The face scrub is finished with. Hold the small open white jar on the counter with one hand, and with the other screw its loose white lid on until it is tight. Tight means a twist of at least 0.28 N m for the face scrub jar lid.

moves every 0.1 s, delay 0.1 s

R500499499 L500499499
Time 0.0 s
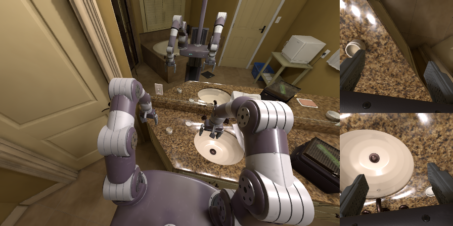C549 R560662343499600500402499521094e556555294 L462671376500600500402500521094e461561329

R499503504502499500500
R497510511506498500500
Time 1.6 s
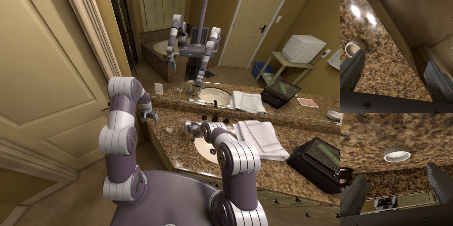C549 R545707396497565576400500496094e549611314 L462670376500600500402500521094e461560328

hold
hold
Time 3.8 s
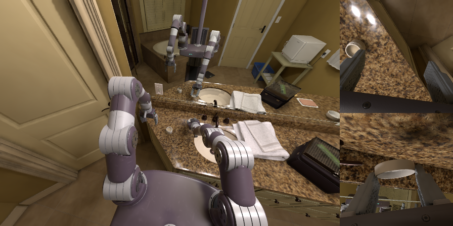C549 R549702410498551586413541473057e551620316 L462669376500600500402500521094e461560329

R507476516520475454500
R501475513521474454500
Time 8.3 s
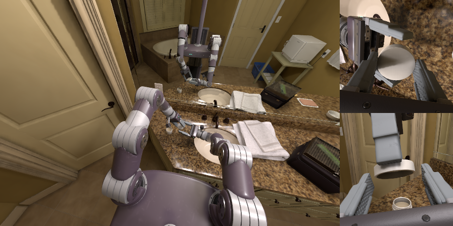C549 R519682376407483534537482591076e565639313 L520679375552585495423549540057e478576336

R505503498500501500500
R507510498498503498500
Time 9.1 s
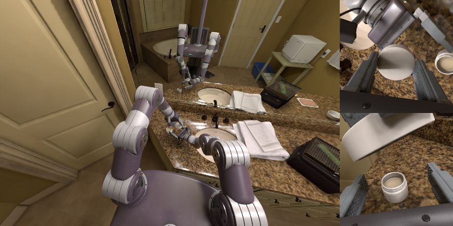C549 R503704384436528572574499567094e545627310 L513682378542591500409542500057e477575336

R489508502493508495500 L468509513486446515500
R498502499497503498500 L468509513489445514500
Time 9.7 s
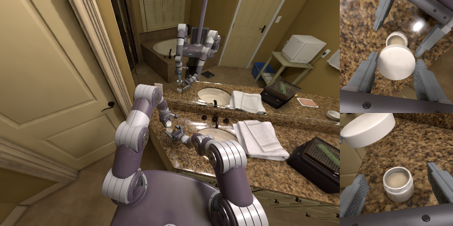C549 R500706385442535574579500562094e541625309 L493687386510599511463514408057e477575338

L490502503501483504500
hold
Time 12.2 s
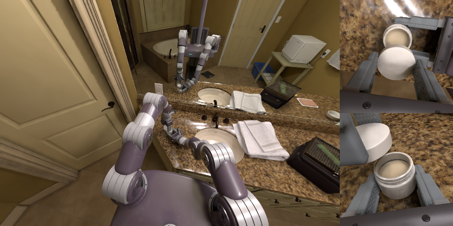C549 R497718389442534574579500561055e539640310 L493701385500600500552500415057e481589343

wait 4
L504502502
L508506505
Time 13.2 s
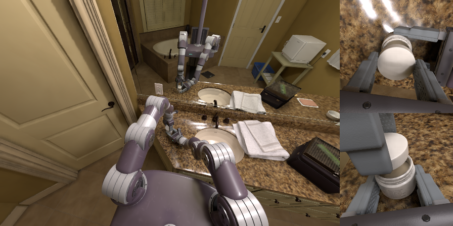C549 R497718389442534574579500561055e539640310 L498707388500600499553500415057e484598344

L501506500501492500500
L500505499500491500500
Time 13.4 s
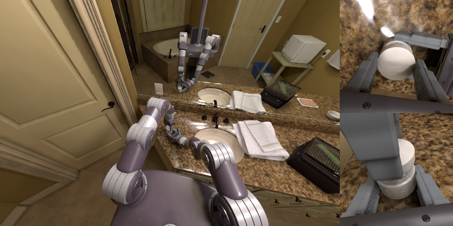C549 R497718389442534574579500561055e539640310 L498709389500600500558500418057e484599345

L500502500500490500500
L500501500500489500500
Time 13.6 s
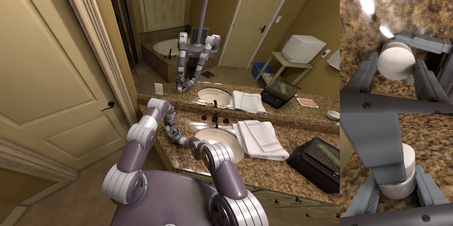C549 R497718389442534574579500561055e539640310 L498710389500600500563500422057e484600345

L500500499500489500500
L499500499501489500500
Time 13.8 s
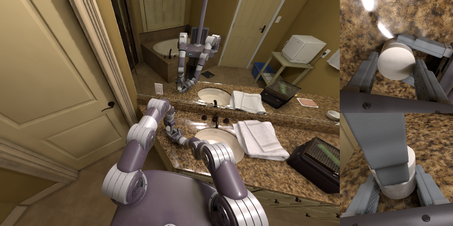C549 R497718389442534574579500561055e539640310 L498710389500600499569500428057e484600345

L500500498501489500500
L501500498500490500500
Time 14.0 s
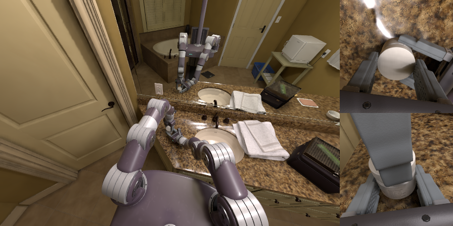C549 R497718389442534574579500561055e539640310 L498710389500600500575500434057e484600345

L501500499500490500500
L501500500500490500500
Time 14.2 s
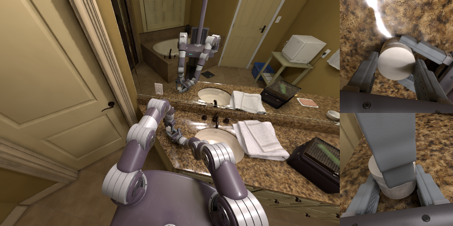C549 R497718389442534574579500561055e539640310 L498710389500600500580500440057e484600345

L500501500500490500500
L500502499500490500500
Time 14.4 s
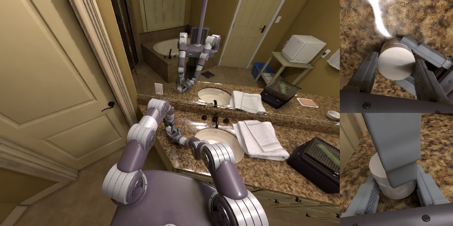C549 R497718389442534574579500561055e539640310 L498711389500600500584500446057e484601345

L500502499
L500501499500498500500
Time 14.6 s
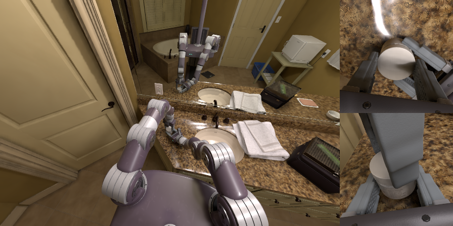C549 R497718389442534574579500561055e539640310 L498711389500600500588500452057e484601345

hold
hold
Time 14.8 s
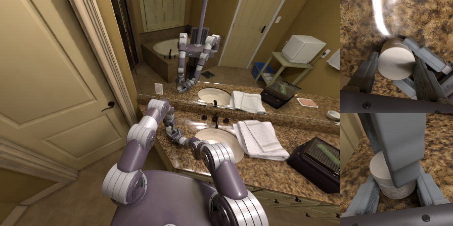C549 R497718389442534574579500561055e539640310 L498711389500600500588500453057e484601345

R500501498500499499500 L500501499500516500500
R500501498500497499500 L500500499500533500500
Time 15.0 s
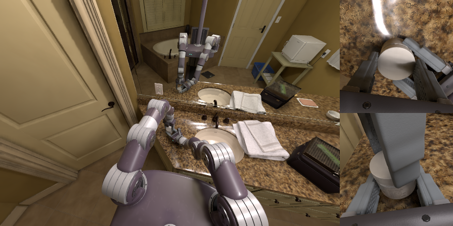C549 R497718389442534574579500561055e539640310 L498711389500600500587500451057e484601345

R500501498500496499500 L500500499500546500500
R501501498500495499500 L500500499500554499500
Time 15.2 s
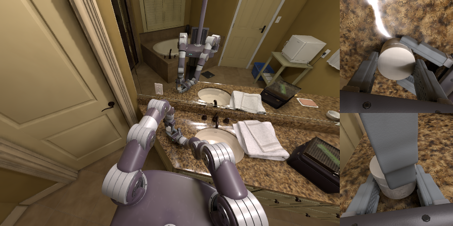C549 R497718389441534573577500563055e540641311 L498711389500600500569500428057e484601345

R501501498500495499500 L500500499500557499500
R501501497500496499500 L500500499500557499500
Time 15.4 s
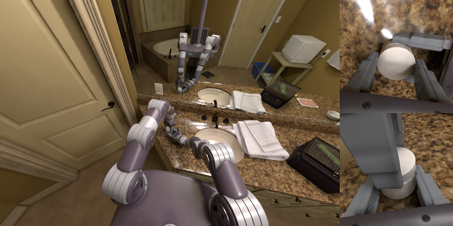C549 R497718389438534570575500566055e541641311 L498711389500600500534500406057e484601345

R501501497499496500500 L500500499500556500500
R501502497499495500500 L500500499500556500500
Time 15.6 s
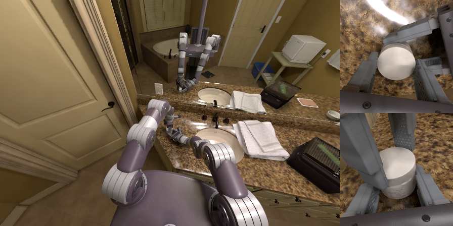C549 R497718389436534569573500568055e541641312 L498711389500600500493500400057e484601345

R501501497500495499500 L500500499500557499500
R501501497499495499500 L500500499499557499500
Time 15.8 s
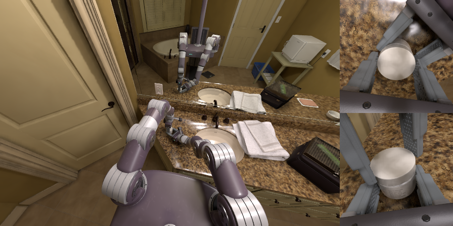C549 R497718389434534566571500571055e542642313 L498711389500600500453500412057e484601345

R500502497499495499500 L500500499499556500500
R501502496500495500500 L500500499500556500500
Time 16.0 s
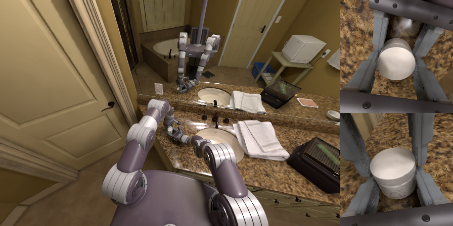C549 R497718389431535564568500573055e543642313 L498711389500600500421500438057e484602345

R500502496500496499500 L500500499500557500500
R500502496499495499500 L500500499500557500500
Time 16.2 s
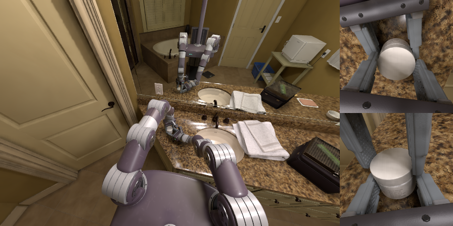C549 R497718389429534562566500575055e544643314 L498711389500600500403500475057e484601345

R500502496499495499500 L500500500500557499500
R500502496499495499500 L500500500499557500500
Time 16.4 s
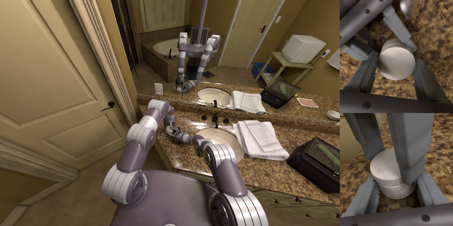C549 R497718389427534560563500577055e545643314 L498711389500600500401500517057e484602345

R500502496500495499500 L500500500500556500500
R500502496500495499500 L500500499500556499500
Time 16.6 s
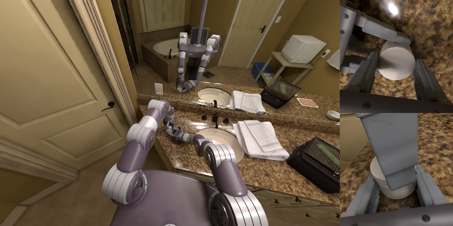C549 R497718389426534557561500579055e545643315 L498712389500600500417500556057e484602345

R500502496499495499500 L500500499500557499500
R500502496499495499500 L500500499500556500500
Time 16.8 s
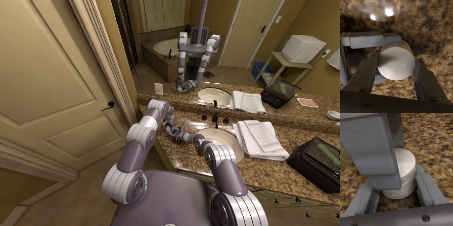C549 R497718389424535555559500581055e546644315 L498712389500600500447500585057e484602344

R500502496500495500500 L500500499500556500500
R500502496500494499500 L500500499499557500500
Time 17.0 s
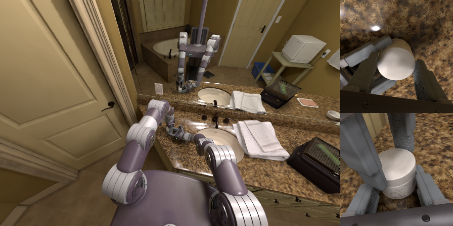C549 R497718389422534553556500583055e547645316 L498712389500600501485499599057e484602344

R500502496499494499500 L500500499499557500500
R499502496500495499500 L500500499499556500500
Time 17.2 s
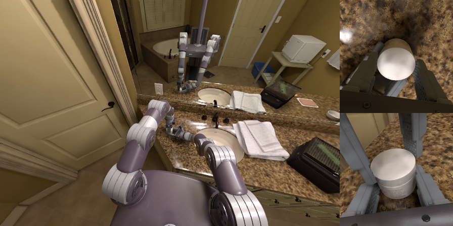C549 R497718389420534549553500585055e547646317 L498712389500600501527500596057e484602345

R499502496500495499500 L500500499499556500500
R499502496500495499500 L499500499499557500500
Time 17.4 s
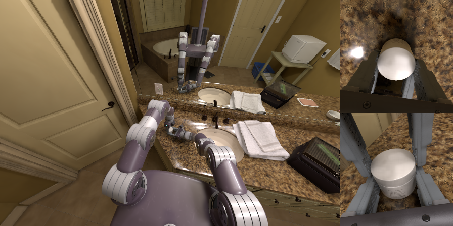C549 R497718389419534547550500586055e548647317 L498712389500600501564500577057e484602344

R499502496500495499500 L499500499499557500500
R499502496500495499500 L499500499500554500500
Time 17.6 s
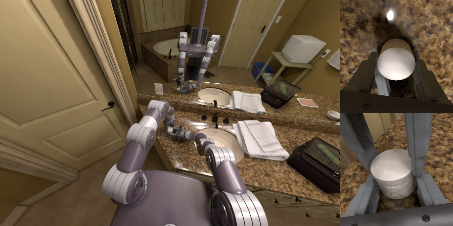C549 R497718389417534545547500588055e548648317 L498712389500600500590500544057e484602344

R499502496500496499500 L499500499500544500500
R499502497499496499500 L499500499500533500500e501501503
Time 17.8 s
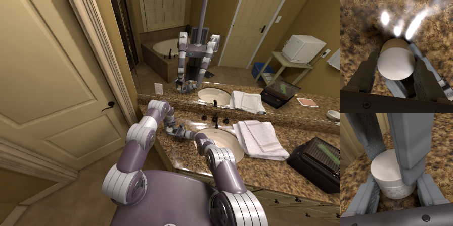C549 R497718389416534543545500589055e549648317 L498712389500600501600500508057e484602344

L499500499500518500500
L499500499499507500500
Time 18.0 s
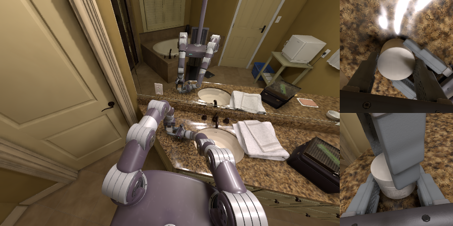C549 R497718389416534541544500590055e549649317 L498712389500600501599500489057e484602345

hold
hold
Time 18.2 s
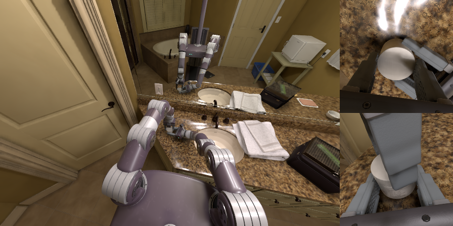C549 R497718389416534542544500590055e549649317 L498712389500600500599500488057e484602345

R499502496499498499521 L499500498500503500513
hold
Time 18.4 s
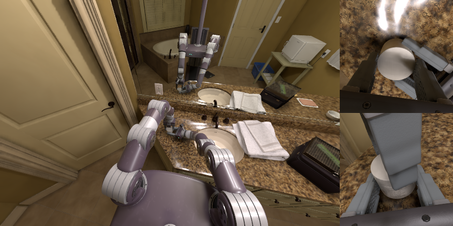C549 R497718389416534542544500590055e549649317 L498712389500600500599500488058e484602345

hold
R500499500500498499500
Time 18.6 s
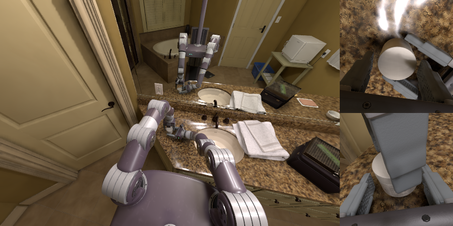C549 R497719388416535541544500590076e549649317 L498712389500600500599500486070e484602345

L500498500
L500492499
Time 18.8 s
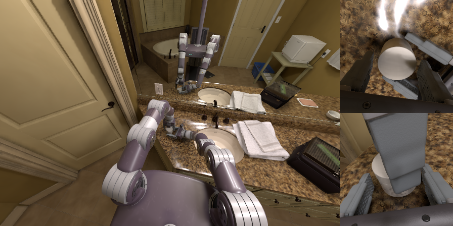C549 R497719388415535540542500591077e549649317 L498712389500600500599500486070e484602345

R502498498500500500517 L499484498500499500524
R508496494 L497475495501495500500
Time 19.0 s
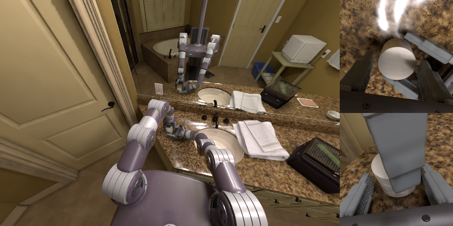C549 R497719388415535540542500591079e549649317 L498710388500600500599500486070e484599344

R517492491 L493468491501490499500
R525484486 L489466485502484499500
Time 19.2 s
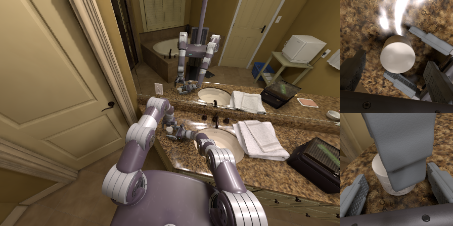C549 R499718387415535540542500591093e551646317 L497705387501600501600499491094e483592343

R530477484 L485469481503479499500
R529472485 L484473480503477498500
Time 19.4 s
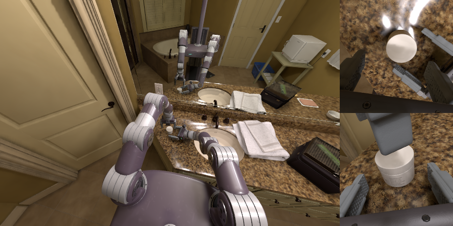C549 R505715384415535540543500590093e555639318 L495698384502600503600498504094e480583340

R524472487 L484478480502477498500
R518475490 L486484484502481499500
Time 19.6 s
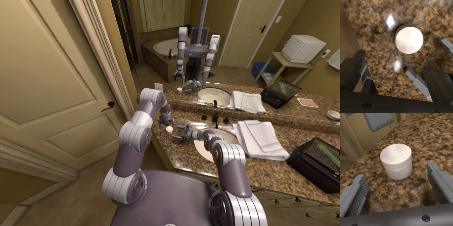C549 R511709382416535540543499590093e558631318 L491692380503600506598496521094e478576338

R513481493 L490489489502487499500
R507489496 L495494493501493499500
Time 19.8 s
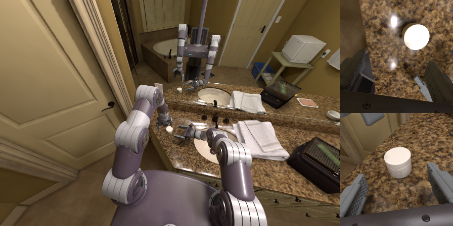C549 R515704380416535540543499590093e561626318 L488689378503600508594495533094e477573336

hold
hold
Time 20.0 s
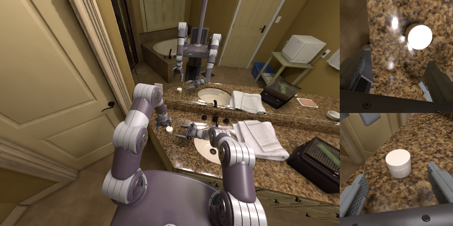C549 R516703379415535540543500590093e561626318 L488689377503600509593494536094e476572335

hold
hold
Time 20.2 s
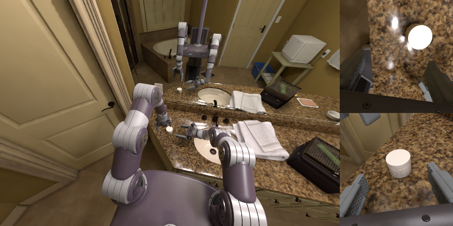C549 R516703379415535540542500591093e561625318 L488689376503600509593494537094e476572335

hold
hold
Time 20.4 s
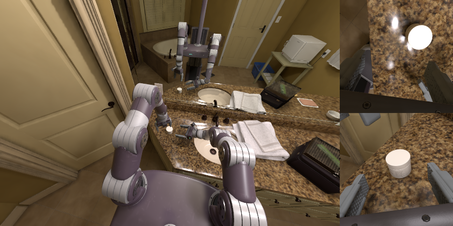C549 R516703379415535540542500591093e561625318 L488689376503600509593494537094e476572335

hold
hold
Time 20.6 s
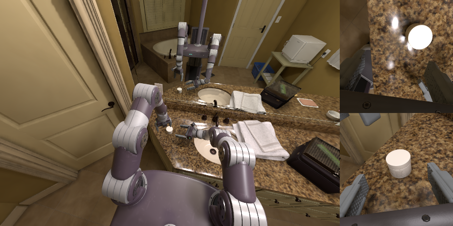C549 R516703379415535540542500591093e561625318 L488689376503600509593494537094e476572335

hold
hold
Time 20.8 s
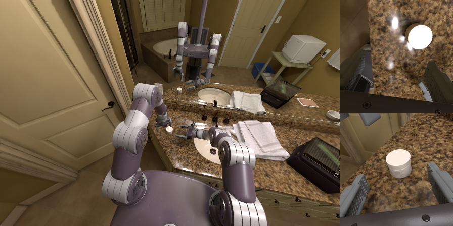C549 R516703379415535540542500591093e561625318 L488689376503600509593494537094e476572335

hold
hold
